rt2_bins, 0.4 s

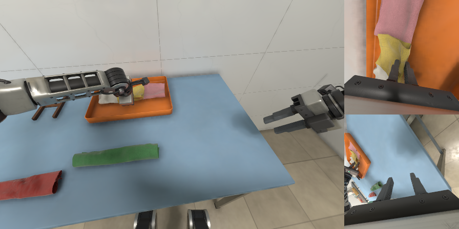R 364 -314 114, 19 54 -82, -28 -77 -57, 46. L 588 192 28, 55 9 -83, -82 -13 -55, 15. Base. Head 0 49. Camera 118 0 442, 66 0 -75, 0 -100 0

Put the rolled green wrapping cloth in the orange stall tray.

0 128 128 128 128 128 128 149 129 129 132 128 128 128 190 128 128 128 128 128
